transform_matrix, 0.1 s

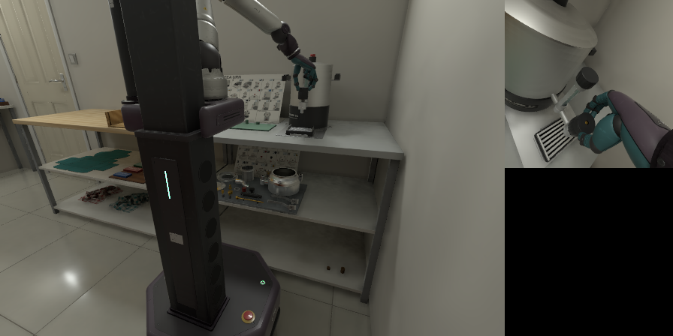R 492 -230 989, 1 0 -100, 50 -86 0, 33, tips 15 22 124, 24 71 125, 6 70 125, -10 43 56, -22 42 51. Base. Camera -598 -419 1044, 86 35 -37, 37 -93 -2
matrix: 0.863 0.504 0.009 0.492 0.504 -0.863 0.001 -0.230 0.008 0.003 -1.000 0.989; gripper: 0.033; thumb: 0.015 0.022 0.124; index: 0.024 0.071 0.125; middle: 0.006 0.070 0.125; ring: -0.010 0.043 0.056; little: -0.022 0.042 0.051
base: 0.000 0.000 0.000

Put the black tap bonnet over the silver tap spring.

matrix: 0.863 0.504 0.008 0.491 0.504 -0.863 0.002 -0.230 0.008 0.003 -1.000 0.982; gripper: 0.019; thumb: 0.016 0.039 0.120; index: 0.023 0.061 0.123; middle: 0.006 0.063 0.123
